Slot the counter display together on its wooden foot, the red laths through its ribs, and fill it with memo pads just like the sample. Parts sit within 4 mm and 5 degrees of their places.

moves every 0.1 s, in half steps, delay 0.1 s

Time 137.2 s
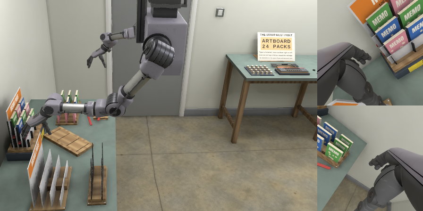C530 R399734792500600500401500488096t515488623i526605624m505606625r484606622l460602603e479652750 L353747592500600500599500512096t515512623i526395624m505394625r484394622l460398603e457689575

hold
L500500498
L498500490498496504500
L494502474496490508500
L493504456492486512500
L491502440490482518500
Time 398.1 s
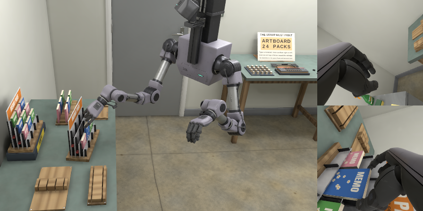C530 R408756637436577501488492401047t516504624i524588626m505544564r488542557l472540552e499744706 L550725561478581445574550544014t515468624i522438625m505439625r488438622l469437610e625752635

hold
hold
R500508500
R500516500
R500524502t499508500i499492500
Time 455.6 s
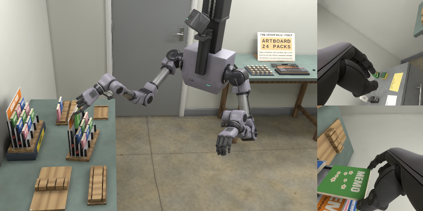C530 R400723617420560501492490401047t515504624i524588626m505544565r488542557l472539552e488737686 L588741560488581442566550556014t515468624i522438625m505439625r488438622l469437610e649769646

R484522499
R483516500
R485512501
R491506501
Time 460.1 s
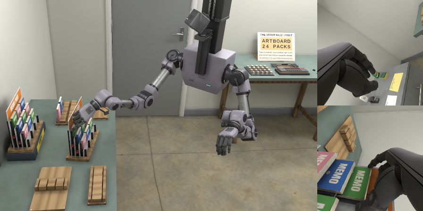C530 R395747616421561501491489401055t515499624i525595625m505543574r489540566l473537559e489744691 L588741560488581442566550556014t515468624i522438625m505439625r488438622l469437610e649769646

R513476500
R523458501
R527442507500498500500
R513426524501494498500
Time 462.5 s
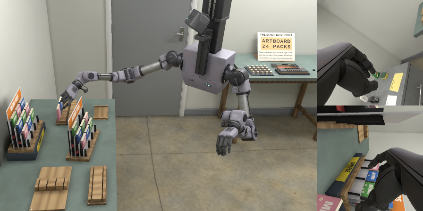C530 R360755684425561474525490404056t514498624i525595625m505543574r489540566l473537559e460734756 L588741560488580442566551556014t515468624i522438625m505439625r488438622l469437610e649769646

B500500499
B503497489
B508491471
B513486455
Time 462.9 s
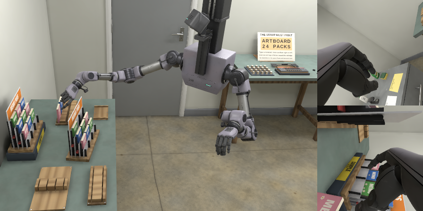C530 R360756687425561475524490403056t514498624i525595625m505543574r489540566l473537559e460734757 L586741560487580442566550555014t515468624i522438625m505439625r488438622l469437610e648769645

B514484449
B513486453
B509490467
B504496487
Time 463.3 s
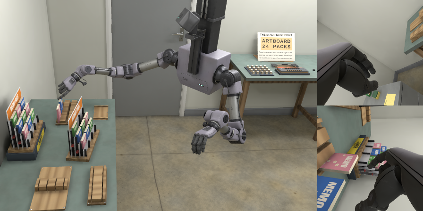C530 R348755718422561486510490401056t514498624i525595625m505543574r489540566l473537559e458734774 L554741561479580444573551546014t515468624i522438625m505439625r488438622l469437610e628769637

hold
hold
hold
hold
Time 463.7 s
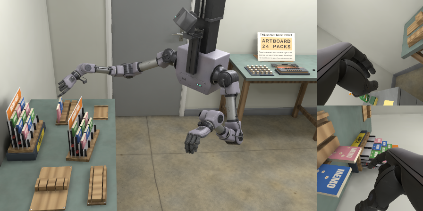C530 R347755723421561488508490401056t514498624i525595625m505543574r489540566l473537559e458734776 L550741561478581445574550544014t515468624i522438625m505439625r488438622l469437610e625769635

hold
hold
R500502500
R500514500
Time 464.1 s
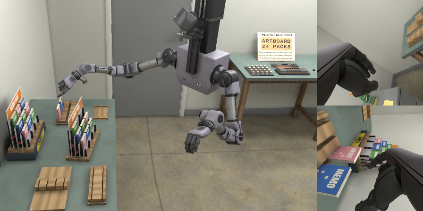C530 R347755723421561488508490401056t514498624i525595625m505543574r489540566l473537559e458734776 L550741561478581445574550544014t515468624i522438625m505439625r488438622l469437610e625769635

R502528500
R502536500
R502534500
R500520500
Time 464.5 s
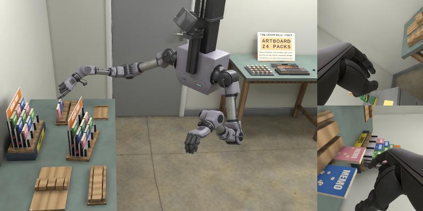C530 R347760723421561488508490401056t514498624i525595625m505543574r489540566l473537559e459736776 L550741561478581445574550544014t515468624i522438625m505439625r488438622l469437610e625769635

R500506500
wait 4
R500500498
hold
hold
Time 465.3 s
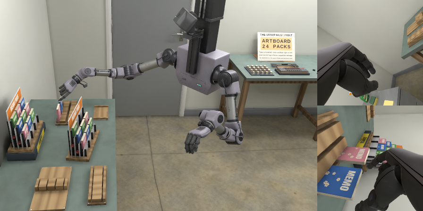C530 R347763723421561488508490401056t514498624i525595625m505543574r489540566l473537559e459736775 L550741561478581445574550544014t515468624i522438625m505439625r488438622l469437610e625769635

hold
R500504502
R498512502
R498522502
R498526502498502498500
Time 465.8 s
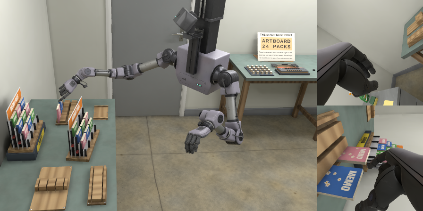C530 R347764724421561488508490401056t514498624i525595625m505543574r489540566l473537559e459737775 L550741561478581445574550544014t515468624i522438625m505439625r488438622l469437610e625769635

R500522500
R500514500500500500500
hold
hold
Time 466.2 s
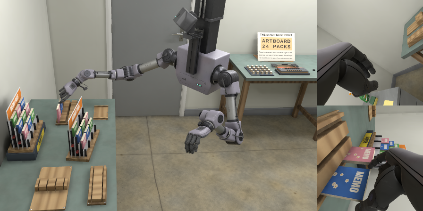C530 R347769724422561488507490401056t514498624i525595625m505543574r489540566l473537559e459738773 L550741561478581445574550544014t515468624i522438625m505439625r488438622l469437610e625769635

hold
Rt501505500i500496500
Rt500506500i499494500
Rt500506500i499494500
Rt500506500i499494500
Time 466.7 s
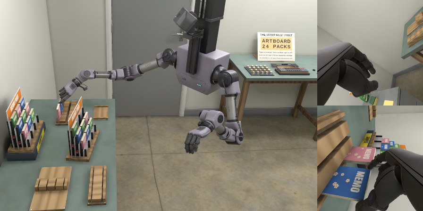C530 R347769724422561488507490401051t515502624i525591625m505543574r489540566l473537559e459738773 L550741561478581445574550544014t515468624i522438625m505439625r488438622l469437610e625769635

Rt500501500i500499500
Rt501506501i500495501m500500499
Rt500508501i499492501m500500497r500500497l500500498
hold
Rm500500497r500500497l500500497
Rt501508500m500500497r500500497
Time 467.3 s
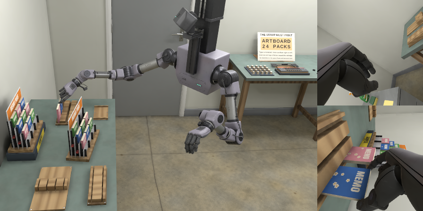C530 R347769724422561488507490401047t514504625i524588626m505543571r489540563l473537557e459738773 L550741561478581445574550544014t515468624i522438625m505439625r488438622l469437610e625769635

Rm500500497l500500498
Rm500500497r500500497l500500498
hold
R500498500m500500497r500501498l500501498
R500492500
R500480500
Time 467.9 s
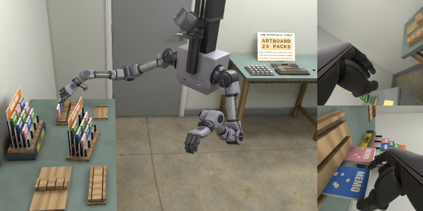C530 R347769724422561488507490401047t514504624i524589626m505543567r489540559l473538554e459738773 L550741561478581445574550544014t515468624i522438625m505439625r488438622l469437610e625769635

R500468500m500501499r500501499l500501499
R500462502
R500462500
R500470500
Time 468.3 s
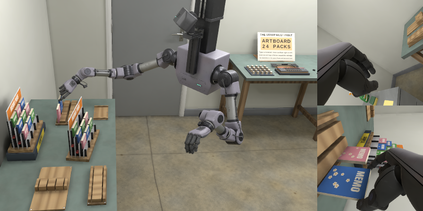C530 R347763724422561488507490401047t515504624i524589626m505544565r488542558l473539552e459736775 L550741561478581445574550544014t515468624i522438625m505439625r488438622l469437610e625769635

R500484500
hold
R500500500
hold
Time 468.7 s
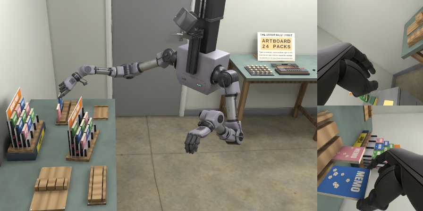C530 R347759724422561488507490401047t515504624i524589626m505544565r488542557l473539552e458735776 L550741561478581445574550544014t515468624i522438625m505439625r488438622l469437610e625769635

R508492499
R524482500502500500500
R549466498504498501500
R575448489506498501500
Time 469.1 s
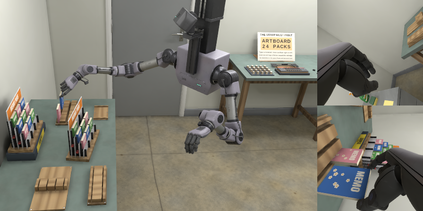C530 R350756724422561489507491401047t515504624i524589626m505544565r488542557l473539552e460735780 L550741561478581445574551544014t515468624i522438625m505439625r488438622l469437610e625769635

R591436474506498501500
R594438458504498501500
R592440443
R591440433502500498500
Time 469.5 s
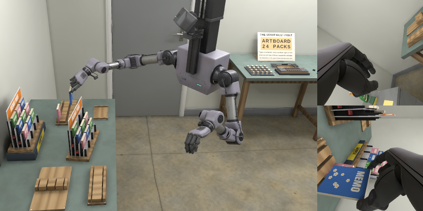C530 R370743717421561491508495400047t515504624i524589626m505544565r488542557l473539552e464725798 L550741561478581445574550544014t515468624i522438625m505439625r488438622l469437610e625769635

R584444428
R579446421500502500500
R576448415498504500500
R571452410498506500500
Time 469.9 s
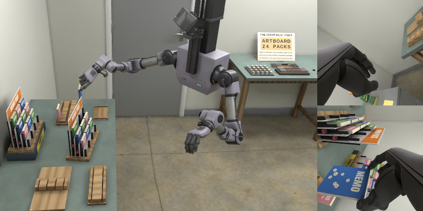C530 R388731701421561492507496400047t515504624i524589626m505544565r488542557l473539552e464732792 L550741561478580445574550544014t515468624i522438625m505439625r488438622l469437610e625769635

R564456403500506500500
R556464397498506502500
R543474393496510501500
R530488385496514499500
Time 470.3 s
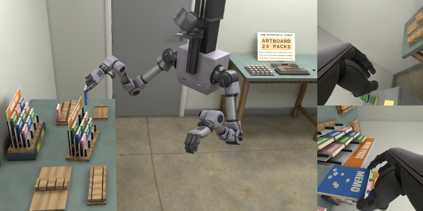C530 R401722681421561494502493400047t515504624i524589626m505544565r488542557l473539552e469754750 L550741561478580445574550544014t515468624i522438625m505439625r488438622l469437610e625769636

R512506386496514499500
R488526411496512501500
R473534441496508501500
R470530471498504502500
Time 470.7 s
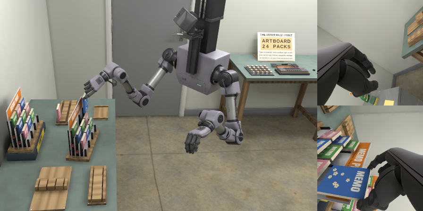C530 R401725660421561499492489401047t515504624i524589626m505544565r488542557l473539552e483755714 L550741561478580445574550544014t515468624i522438625m505439625r488438622l469437610e625769635

R479518491
R488510498
hold
hold
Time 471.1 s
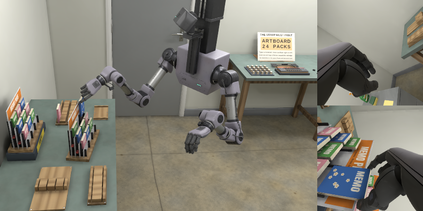C530 R398728658421561500491489401047t515504624i524589626m505544565r488542557l473539552e483755713 L550741561478581445574550544014t515468624i522438625m505439625r488438622l469437610e625769635

R500500498
R500504498
R500512500
R500522500500500502500
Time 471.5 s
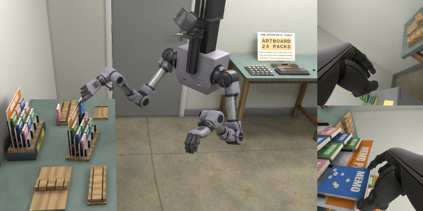C530 R398729658420561500492489401047t515504624i524589626m505544565r488542557l473539552e484756713 L550741561478581445574550544014t515468624i522438625m505439625r488438622l469437610e625769635

R498530500
R500532500
R500526500
R500518500
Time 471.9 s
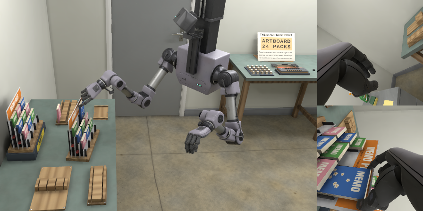C530 R398735658420560500492488401047t515504624i524589626m505544565r488542557l473539552e486758715 L550741561478581445574550544014t515468624i522438625m505439625r488438622l469437610e625769635

hold
R500502500
hold
hold
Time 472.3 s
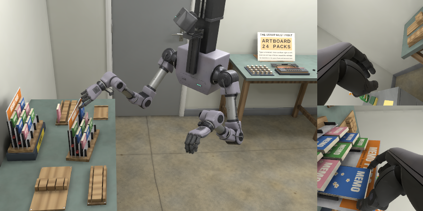C530 R398737658420560500492488401047t515504624i524589626m505544565r488542557l473539552e487760716 L550741561478580445574550544014t515468624i522438625m505439625r488438622l469437610e625769635

R500512500
R500526500
R500538500
R500540500
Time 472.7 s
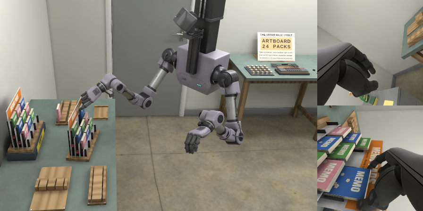C530 R398741658420560500492488401047t515504624i524589626m505544565r488542557l473539552e488761717 L550741561478581445574550544014t515468624i522438625m505439625r488438622l469437610e625769635

R498534502
R498522500
R500510500
hold
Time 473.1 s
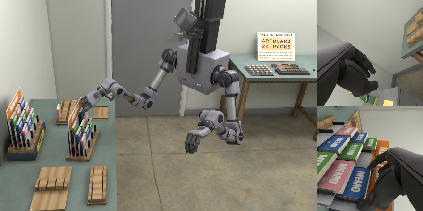C530 R397747658420560500492488401047t514504624i524589626m505544565r488542557l473539552e490763720 L550741561478581445574550544014t515468624i522438625m505439625r488438622l469437610e625769635

hold
Rt501506500i499494500
R500502500t501502500i500498500
Rt500499500i500501500
hold
Rt500499500i500501500
Rt500499500i500501500
Rt500497500i500503500
hold
Rt501497500m500499503r500499503l500499502
Ri500501500m500500506r500499505l500499504
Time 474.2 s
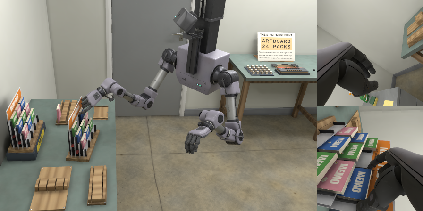C530 R397747658420560500492488401053t514501624i525593626m505544565r488542557l473539552e490763720 L550741561478581445574550544014t515468624i522438625m505439625r488438622l469437610e625769635

Rm500500506r500499506l500499505
Ri500501500m500500506r500499505l500499504
Rl500500503
Rr500500502l500500502
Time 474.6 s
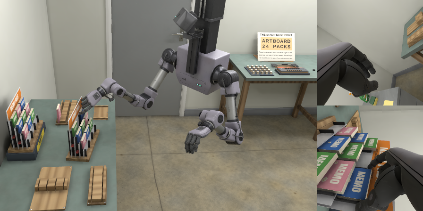C530 R397747658420560500492488401055t515499624i525594626m505544571r489540564l473538557e490763720 L550741561478580445574550544014t515468624i522438625m505439625r488438622l469437610e625769635

Rm500500501
hold
hold
R504490501t500498500i500501500
R512478500
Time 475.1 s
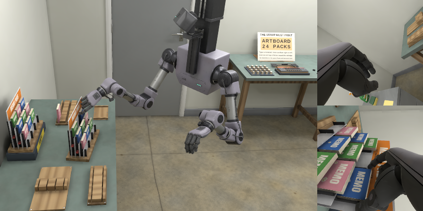C530 R398747658420560500492488401055t515499624i525594626m505543574r489540566l473538559e490763720 L550741561478581445574550544014t515468624i522438625m505439625r488438622l469437610e625769635

R524470504
R534468513
R538482542500496500500
R533500572500492500500
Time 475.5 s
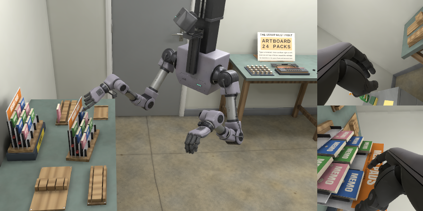C530 R403740660420560499492488401057t514497624i525595626m505543574r489540566l473538559e492763718 L550741561478580445574551544014t515468624i522438625m505439625r488438622l469437610e625769635

R515518596500488500500
R498528607500488500500
R474532605500488498500
R451532596500490498500
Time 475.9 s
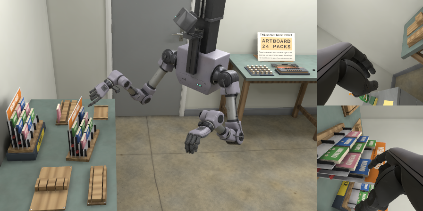C530 R406744680420559493500488401057t514497624i525595626m505543574r489540566l473538559e487768746 L550741561478581445574551544014t515468624i522438625m505439625r488438622l469437610e625769635

R429534582500492498500
R415534566500492498500
R403532550500494500500
R393532538500496500500
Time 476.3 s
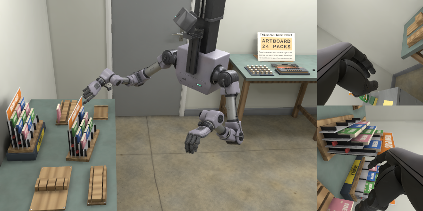C530 R390752697421560489506489401057t514497624i525595626m505543574r489540566l473538559e475752782 L550741561478581445574551544014t515468624i522438625m505439625r488438622l469437610e625769635

R389530521
R387530511502500500500
R389530499
R394528492
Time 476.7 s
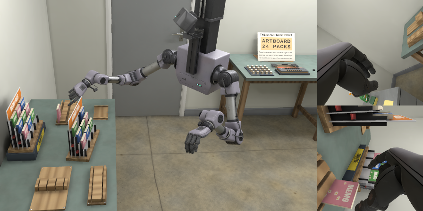C530 R365759701421561488507489401057t514497624i525595626m505543574r489540566l473538559e468748776 L550741561478580445574550544014t515468624i522438625m505439625r488438622l469437610e625769635

R421520490
R449514490502500500500
R477508492
R495502495
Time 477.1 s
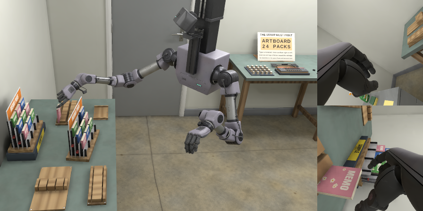C530 R350763700422561488507490401057t514497624i525595626m505543574r489540566l473538559e460743758 L550741561478580445574551544014t515468624i522438625m505439625r488438622l469437610e625769635

hold
hold
R498514500
R498528500
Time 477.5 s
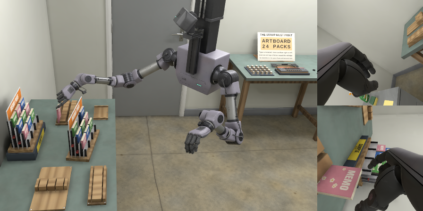C530 R350763699421561488507490401057t514497624i525595626m505543574r489540566l473538559e459743756 L550741561478580445574550544014t515468624i522438625m505439625r488438622l469437610e625769635

R500530500
R500522500
R500512500
hold
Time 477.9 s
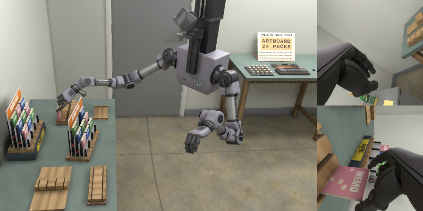C530 R350769699421561488507490401057t514497624i525595626m505543574r489540566l473538559e460744755 L550741561478581445574550544014t515468624i522438625m505439625r488438622l469437610e625769635

R500500500
Rt501502500
Rt501505500i500497499
Rt501505500i500497500
Rt500505500i500496500
Rt500505500i500495500
